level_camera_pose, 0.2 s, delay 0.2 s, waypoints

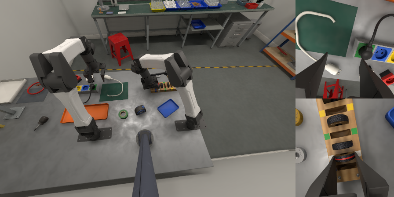R 78 586 468, 36 93 3, 10 -1 -99, 44. L -348 529 457, -2 100 1, -99 -2 -10, 75. Camera 630, 0 86 51, 100 0 0
R519646367536593503510499401044 L413632364498600501401498490075

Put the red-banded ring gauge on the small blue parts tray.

R519645366536593502510498401034
